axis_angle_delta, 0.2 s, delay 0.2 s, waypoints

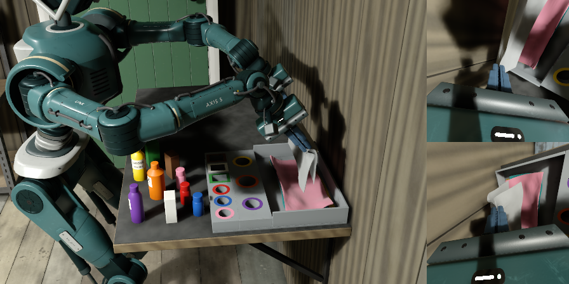R 676 -206 1011, 60 14 -79, -77 -16 -61, 2. L 641 -19 1012, 60 13 -79, -77 -17 -61, 2. Base. Camera 627 -1234 1608, -14 85 -50, 99 15 -3

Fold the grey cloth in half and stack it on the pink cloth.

right position: 1.6 -0.1 -0.9; rotation: -0.25 0.97 -0.03 2.7; gripper: 0.0
left position: 1.5 -0.1 -0.9; rotation: -0.35 0.93 -0.09 2.5; gripper: 0.0
base: 0.0 0.0 0.0
